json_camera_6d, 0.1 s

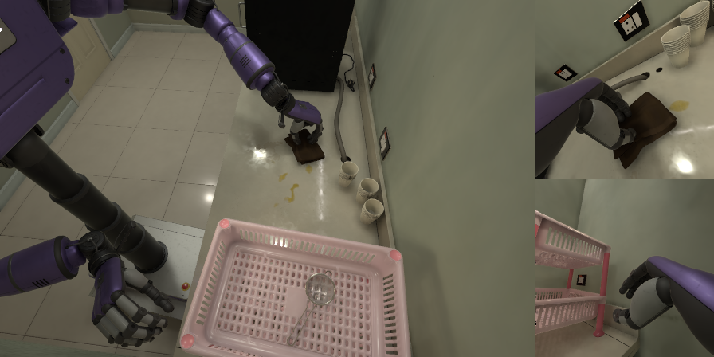R -313 402 780, 81 58 14, 7 14 -99, 50, tips 26 44 218, 37 120 220, 7 120 219, -22 121 213, -48 125 191. L 188 -195 1325, 3 56 83, -97 21 -10, 35, tips 26 -50 217, 41 -111 219, 11 -111 219, -17 -71 113, -37 -69 102. Camera 1031, -1 -56 -83
{"right": {"position": [-0.313, 0.402, 0.780], "rotation": [0.588, -0.806, -0.068, 0.072, 0.136, -0.988], "gripper": 0.050, "thumb": [0.026, 0.044, 0.218], "index": [0.037, 0.120, 0.220], "middle": [0.007, 0.120, 0.219], "ring": [-0.022, 0.121, 0.213], "little": [-0.048, 0.125, 0.191]}, "left": {"position": [0.188, -0.195, 1.325], "rotation": [0.233, 0.804, -0.547, -0.972, 0.212, -0.102], "gripper": 0.035, "thumb": [0.026, -0.050, 0.217], "index": [0.041, -0.111, 0.219], "middle": [0.011, -0.111, 0.219], "ring": [-0.017, -0.071, 0.113], "little": [-0.037, -0.069, 0.102]}}

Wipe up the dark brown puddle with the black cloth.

{"right": {"position": [-0.313, 0.402, 0.780], "rotation": [0.588, -0.806, -0.068, 0.072, 0.136, -0.988], "gripper": 0.050, "thumb": [0.026, 0.044, 0.218], "index": [0.037, 0.120, 0.219], "middle": [0.007, 0.120, 0.219], "ring": [-0.022, 0.121, 0.213], "little": [-0.048, 0.125, 0.191]}, "left": {"position": [0.188, -0.194, 1.326], "rotation": [0.234, 0.803, -0.547, -0.971, 0.216, -0.100], "gripper": 0.034, "thumb": [0.026, -0.050, 0.218], "index": [0.041, -0.111, 0.220], "middle": [0.011, -0.111, 0.219], "ring": [-0.017, -0.071, 0.114], "little": [-0.036, -0.069, 0.102]}}
